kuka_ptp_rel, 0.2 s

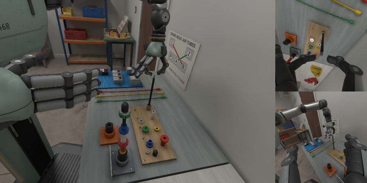R joints -17 40 41 138 -67 36 158, 368 -189 372, 30 95 -7, 94 -30 -12, 126, tips 0 -75 145, 23 74 147, 0 74 147, -23 74 147. L joints 105 34 -105 94 -71 15 3, 583 138 227, 6 -19 -98, 85 52 -5, 27, tips 0 24 129, 23 -103 129, 0 -21 131, -23 -103 129. Torso joints 774. Base. Camera 531 -424 503, -3 83 -56, 99 9 9

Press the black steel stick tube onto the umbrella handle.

L: PTP_REL {A1 -2.27, A2 0.01, A3 -0.58, A4 -0.13, A5 1.67, A6 -1.94, A7 -0.33}
L: GRIP(21.1)
L: SET_thumb({thumb_x 0.0, thumb_y -0.8, thumb_z 0.1})
L: SET_index({index_x 0.0, index_y 1.1, index_z 0.2})
L: SET_middle({middle_x 0.0, middle_y -0.4, middle_z 0.9})
L: SET_ring({ring_x 0.0, ring_y 1.1, ring_z 0.2})
